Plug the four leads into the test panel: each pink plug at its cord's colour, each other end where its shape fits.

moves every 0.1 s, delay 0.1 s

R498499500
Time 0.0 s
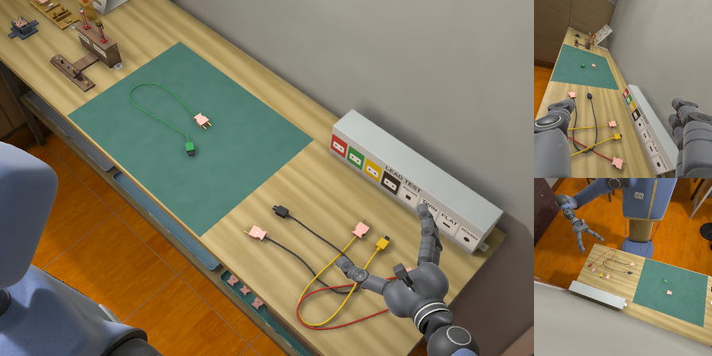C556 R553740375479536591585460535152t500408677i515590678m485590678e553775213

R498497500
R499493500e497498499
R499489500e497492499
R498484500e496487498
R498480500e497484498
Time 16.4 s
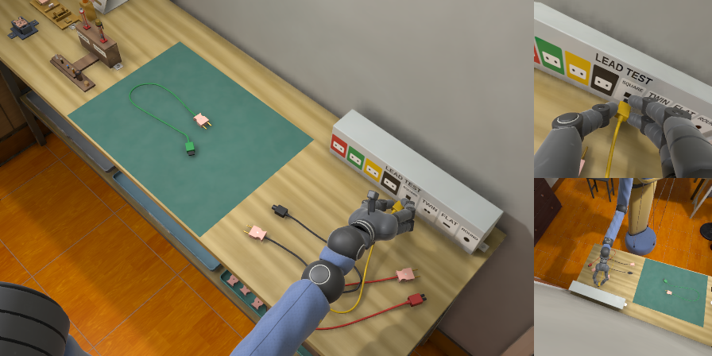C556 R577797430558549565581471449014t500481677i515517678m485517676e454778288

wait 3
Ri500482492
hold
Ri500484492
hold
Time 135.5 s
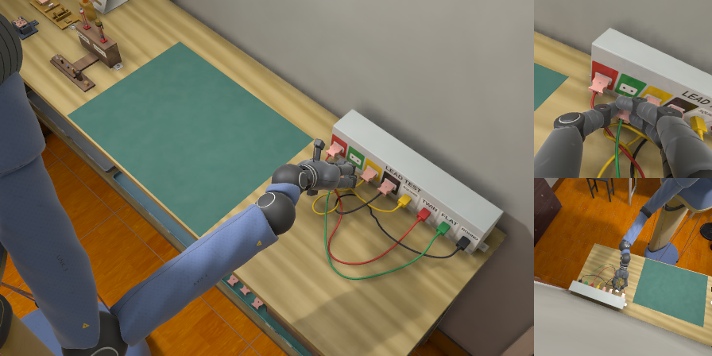C556 R546797460555562557582475448003t500483677i515498669m485520676e415764337

R501498505499500501500
R503499507
R504499507
R503499506
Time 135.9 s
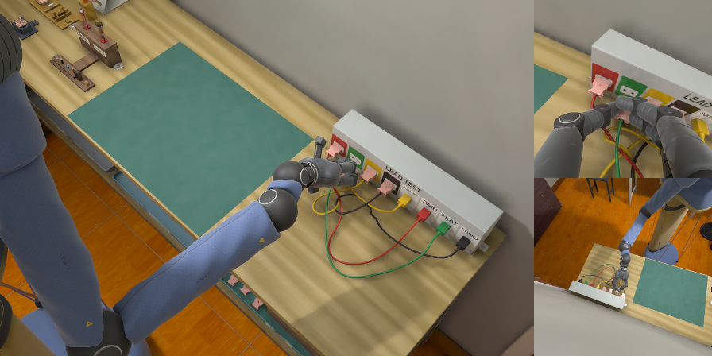C556 R547797462554563556582476448003t500483677i515498669m485520676e417764338

R502500504500499500500
R502500503
hold
R500499501
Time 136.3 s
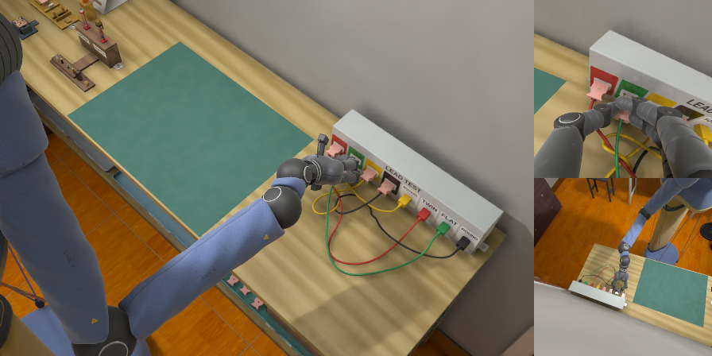C556 R548797463553563557583476449003t500483677i515498669m485520676e419765340

R500499501
hold
hold
R500499501
R501500503
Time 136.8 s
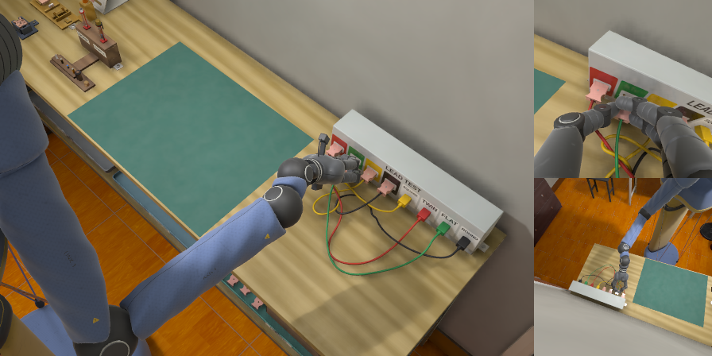C556 R549797464553563557583476449003t500483676i515498669m485520676e420765340

R503500505
R504499506
R505499507
R506500508
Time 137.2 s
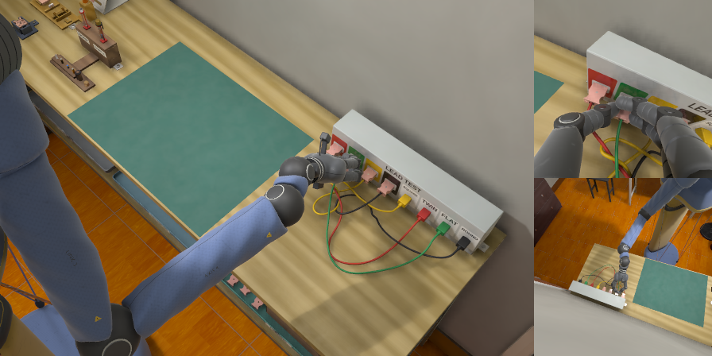C556 R550797465553563557583476449003t500483676i515498669m485520676e421765341

R507500509500500500500
R507501510
R506501509
R506501509
